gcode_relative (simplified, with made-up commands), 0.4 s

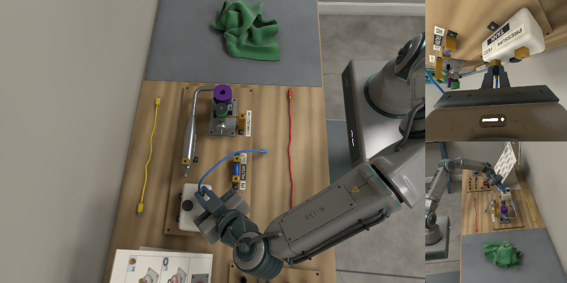R 600 355 91, 55 -56 -63, 71 70 0, 12. Camera 528 467 759, 8 -35 -93, -100 -7 -6

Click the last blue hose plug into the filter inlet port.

G91 G1 X-0.1 Y0.8 Z0.6 A0.1 B0.1 C0.1 S26.8
